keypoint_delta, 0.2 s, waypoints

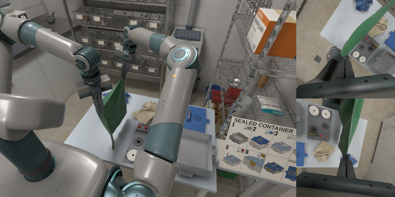R -130 549 788, -25 97 6, -94 -25 25, 2. L -203 549 512, 0 100 0, 86 0 50, 3. Base. Camera 912, 1 68 74, 100 -2 0

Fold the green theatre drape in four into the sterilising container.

R500500500503501499495498501 L500500500503500502496500498 B500500500
